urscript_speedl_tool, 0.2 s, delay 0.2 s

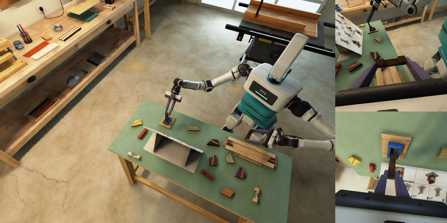R 37 1225 908, -31 70 -64, 90 0 -43, 23. L 633 1180 690, -66 56 50, 61 0 79, 95. Base. Camera 1349, 2 80 60, 100 -3 0

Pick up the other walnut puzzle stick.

speedl(in_tool([0.025, -0.001, 0.033, 0.00, 0.00, 0.00]), a=5) # right
rq_move(230) # right
speedl(in_tool([0.000, 0.000, 0.000, 0.00, 0.00, 0.00]), a=5) # left
rq_move(86) # left
set_base([0.000, 0.000, 0.00])
